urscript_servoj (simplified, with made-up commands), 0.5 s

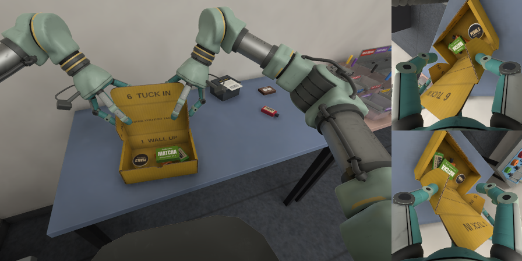R joints 91 25 -71 77 -105 111 99, 540 -47 207, -15 48 -86, -15 85 50, 83, tips 0 -48 146, 43 25 147, -44 24 147. L joints 94 32 -77 77 -99 111 91, 541 104 208, -16 -48 -86, 17 85 -50, 83, tips 0 48 146, 42 -25 147, -44 -24 146. Torso joints 262. Base. Camera 108 -16 523, 71 -14 -69, -19 -98 0
right: servoj([1.5883, 0.4421, -1.2331, 1.3495, -1.8375, 1.9365, 1.7254])
right: rq_move(106)
right: set_thumb([0.000, -0.048, 0.146])
right: set_index([0.043, 0.025, 0.147])
right: set_middle([-0.044, 0.024, 0.147])
left: servoj([1.6445, 0.5561, -1.3381, 1.3361, -1.7347, 1.9390, 1.5854])
left: rq_move(106)
left: set_thumb([0.000, 0.048, 0.146])
left: set_index([0.042, -0.025, 0.147])
left: set_middle([-0.044, -0.024, 0.146])
set_torso([0.262])
set_base([0.000, 0.000, 0.0000])

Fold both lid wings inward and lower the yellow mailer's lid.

right: servoj([1.4508, 0.5459, -1.1394, 1.5439, -1.7644, 1.8299, 1.6515])
right: rq_move(111)
right: set_thumb([0.000, -0.047, 0.147])
right: set_middle([-0.042, 0.025, 0.147])
left: servoj([1.5157, 0.6728, -1.2455, 1.5241, -1.6538, 1.8305, 1.4956])
left: rq_move(110)
left: set_thumb([0.000, 0.047, 0.147])
left: set_index([0.043, -0.025, 0.147])
left: set_middle([-0.042, -0.025, 0.147])
set_base([0.000, 0.000, -0.0001])
